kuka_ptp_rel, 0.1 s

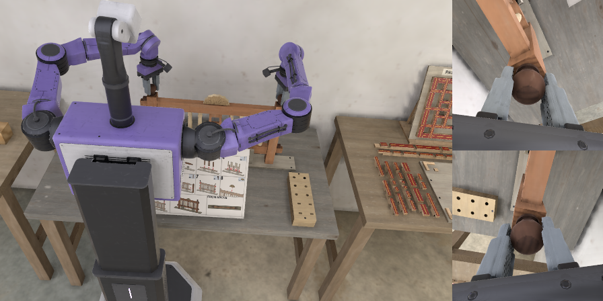R joints 116 73 67 76 -45 -116 109, 511 -530 384, 0 0 -100, 93 38 0, 35. L joints 106 16 81 82 71 107 -99, 518 12 384, 0 0 -100, -78 63 0, 35. Torso joints 828. Base. Camera -744 -264 1276, 72 -3 -69, 2 -100 7

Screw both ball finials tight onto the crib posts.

R: GRIP(52.3)
L: PTP_REL {A1 0.00, A2 0.03, A3 0.01, A4 0.04, A5 -0.02, A6 0.01, A7 0.17}
L: GRIP(52.2)
